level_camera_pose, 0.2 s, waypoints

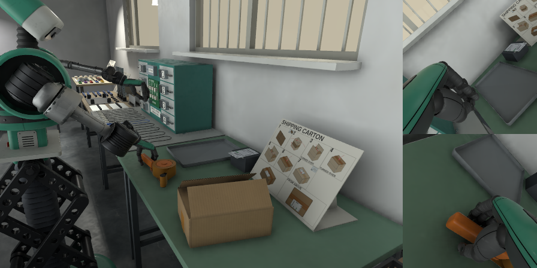R -267 559 1242, 0 100 -1, 82 0 57, 33, tips 15 22 125, 21 75 126, 4 64 125, -12 65 122, -27 67 109. L -292 275 1400, 42 91 2, -90 42 -6, 0, tips 12 -43 121, 22 -49 125, 4 -51 126, -13 -51 122, -28 -53 110. Base. Camera 574, 0 31 95, 100 -1 0
R433640560500600499582500557033t500500500i500500500m500500500r500500500l500500500 L427569600542591502410542494000t500500500i500500500m500500500r500500500l500500500 B500500500

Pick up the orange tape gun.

R433641560500600499582501557021t500507499i500493499m500495500r500495500l500495500 Lt501500500i499502499m500501499
